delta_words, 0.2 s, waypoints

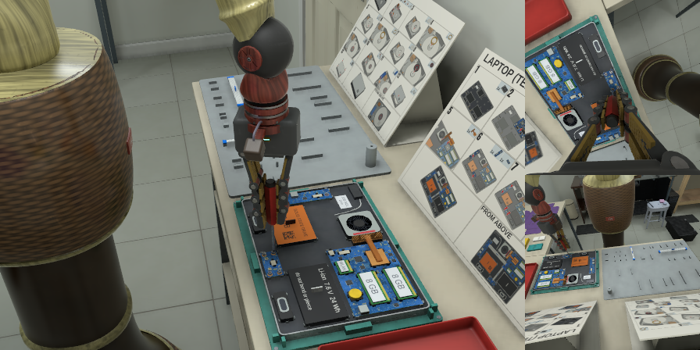R -11 578 746, 1 100 0, -98 1 18, 16. Camera 1539, -3 56 83, 100 5 0

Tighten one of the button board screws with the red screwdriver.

R left 1 down 3 cw 6 close 16
